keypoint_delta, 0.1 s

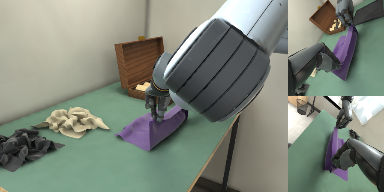R 183 336 924, -1 100 -1, -74 -1 -67, 0, tips 16 39 123, 23 47 124, 6 48 124, -14 43 56. L 60 335 726, -1 100 5, 22 6 -97, 0, tips 16 -38 125, 24 -51 125, 6 -50 126, -14 -43 56. Base. Camera 1224, 1 34 94, 100 -4 0

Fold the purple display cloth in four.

R480507513504501503498500497t504526488i499487494m500488493r500500500 L481508512502501496500501504t505465484i498517493m500516490r500501501 B500500500
